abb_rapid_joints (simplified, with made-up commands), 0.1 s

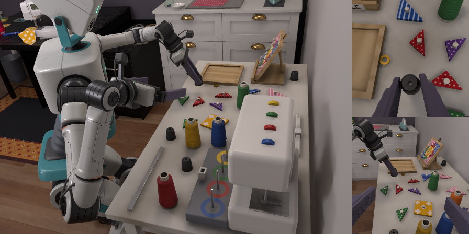R joints -11 57 71 138 -59 86 -1, 315 -280 257, 64 66 -40, 69 -72 -7, 128. L joints 79 29 -68 109 -117 93 53, 521 59 70, 44 -17 -88, -34 -94 0, 34. Torso joints 222. Base. Camera 204 -1098 703, 14 81 -56, 97 -24 -11
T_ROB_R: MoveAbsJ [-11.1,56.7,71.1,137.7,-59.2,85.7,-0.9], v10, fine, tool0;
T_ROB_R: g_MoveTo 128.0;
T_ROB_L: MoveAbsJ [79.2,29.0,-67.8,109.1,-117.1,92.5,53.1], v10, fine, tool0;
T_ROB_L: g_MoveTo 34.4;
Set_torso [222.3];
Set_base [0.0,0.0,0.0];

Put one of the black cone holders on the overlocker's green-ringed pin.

T_ROB_R: MoveAbsJ [-11.1,56.6,71.1,137.6,-59.2,85.8,-1.0], v10, fine, tool0;
T_ROB_L: MoveAbsJ [82.6,21.7,-68.6,105.6,-118.4,98.9,63.9], v300, fine, tool0;
T_ROB_L: g_MoveTo 26.5;
